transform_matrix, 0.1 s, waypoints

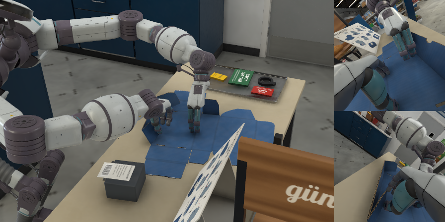R 759 -12 42, 3 14 -99, 18 97 14, 30, tips 21 32 153, 30 83 155, 6 83 155. L 882 67 22, 0 -1 -100, -6 100 -1, 90, tips 21 -1 153, 30 -112 155, 6 -111 154. Base. Camera 1119 -1366 1084, -20 80 -57, 98 21 -4
right matrix: -0.983 0.183 0.032 0.759 0.186 0.973 0.140 -0.012 -0.006 0.144 -0.990 0.042; gripper: 0.030; thumb: 0.021 0.032 0.153; index: 0.030 0.083 0.155; middle: 0.006 0.083 0.155
left matrix: -0.998 -0.065 0.002 0.882 -0.065 0.998 -0.006 0.067 -0.002 -0.006 -1.000 0.022; gripper: 0.090; thumb: 0.021 -0.001 0.153; index: 0.030 -0.112 0.155; middle: 0.006 -0.111 0.154
base: 0.000 0.000 0.000

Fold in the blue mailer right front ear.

right matrix: -0.983 0.183 0.029 0.791 0.186 0.973 0.140 -0.037 -0.003 0.143 -0.990 0.089; gripper: 0.031; thumb: 0.022 0.033 0.153; middle: 0.006 0.083 0.154
left matrix: -0.998 -0.063 -0.008 0.880 -0.063 0.998 0.003 0.068 0.008 0.003 -1.000 0.001; gripper: 0.088; thumb: 0.021 -0.005 0.153; middle: 0.006 -0.113 0.155
